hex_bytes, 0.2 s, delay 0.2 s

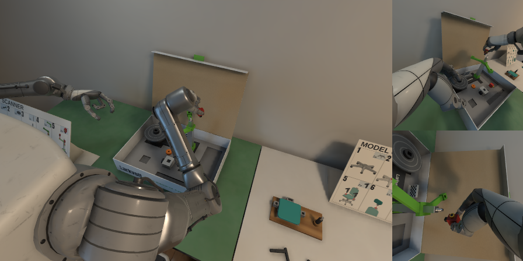R 27 591 704, 60 76 25, -39 1 92, 7, tips 16 34 134, 17 66 135, 7 48 68, -11 46 60. L -391 602 687, 56 68 -46, -63 0 -77, 50, tips 13 -18 134, 25 -84 135, 7 -84 135, -11 -43 72. Base. Camera 1678, 1 72 70, 100 -2 0

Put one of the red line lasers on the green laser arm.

8B29497E38CB7F78D7FFF80C80B7F4800800800800800800800800800806803801800800800864800800800800800800800800800800800800800800800
